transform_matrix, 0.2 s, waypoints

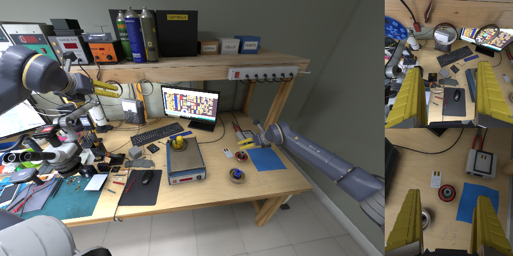R 785 -96 178, 49 33 -81, 57 -82 1, 110. L 469 561 515, 74 29 -61, 46 -88 15, 110. Camera 102 29 740, 76 27 -59, 34 -94 0
right matrix: 0.664 0.566 0.489 0.785 0.460 -0.824 0.330 -0.096 0.590 0.006 -0.808 0.178; gripper: 0.110
left matrix: 0.491 0.456 0.742 0.469 0.385 -0.878 0.285 0.561 0.782 0.145 -0.607 0.515; gripper: 0.110

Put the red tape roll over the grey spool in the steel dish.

done
